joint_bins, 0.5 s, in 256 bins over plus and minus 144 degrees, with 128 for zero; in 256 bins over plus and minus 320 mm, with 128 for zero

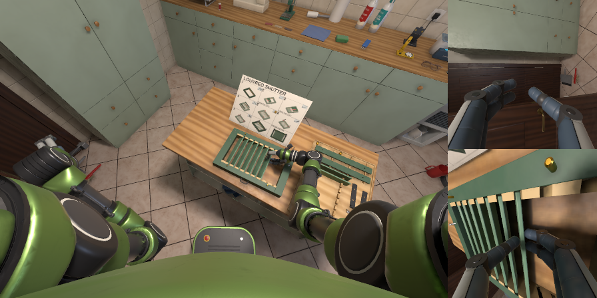R joints 27 12 61 73 -85 74, 544 -257 37, 24 48 -85, -39 -75 -53, 8, tips 0 -13 144, 12 12 146, -12 12 147. L joints 51 0 141 0 -105 -4, 391 589 422, 64 72 -26, -20 -17 -96, 20, tips 0 19 146, 12 -18 147, -12 -18 147. Torso joints 763. Base. Camera 99 1 931, 49 1 -87, 2 -100 0

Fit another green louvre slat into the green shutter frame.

130 125 138 127 126 134 27 128 127 128 128 129 128 128 129 128 128 128 128 128 128 128 40 128 128 128 128 128 128 128 128 128 128 128 128 128
